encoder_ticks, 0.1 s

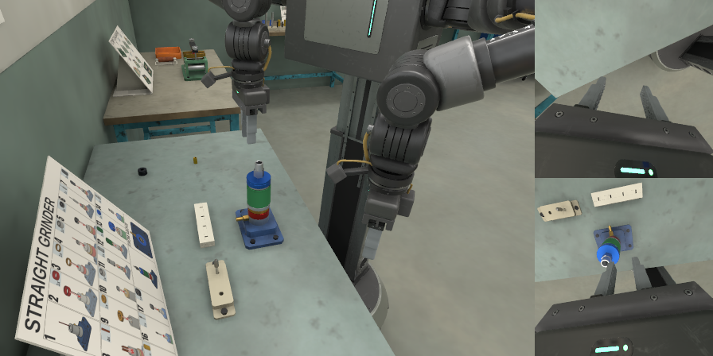R joints 104 6 -109 122 -68 2 51, 388 -51 255, 1 1 -100, -46 -89 -1, 29. L joints 100 43 -125 122 -62 -8 -84, 419 303 181, 0 0 -100, -94 -35 0, 62. Torso joints 859. Base. Camera 879 464 607, -61 -56 -55, -69 73 2
3226,2111,812,3431,1274,2072,2633,29,3185,2535,625,3441,1341,1952,1087,62,859,0,0,2048

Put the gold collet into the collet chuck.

3197,2202,770,3512,1276,2006,2560,29,3185,2536,625,3441,1341,1952,1086,62,859,0,0,2048
